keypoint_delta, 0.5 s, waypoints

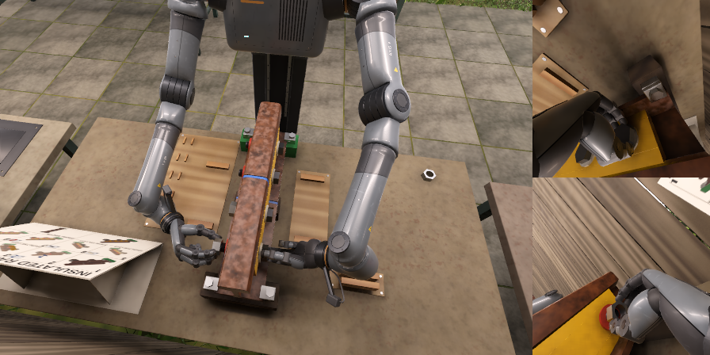R -136 680 202, 99 2 -16, -15 -29 -94, 30, tips 16 22 123, 25 69 124, 6 69 125, -14 43 56. L 3 684 183, -99 1 15, -5 -97 -25, 31, tips 16 -21 123, 25 -68 124, 6 -68 125, -13 -42 57. Base. Camera 795, 0 86 51, 100 0 0

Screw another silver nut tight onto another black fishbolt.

R511500498498495486502503513t504532489i499483495m500485494r500500500 L500500500501514503499485496t504468490i499515495m500518493r500500500 B500500500
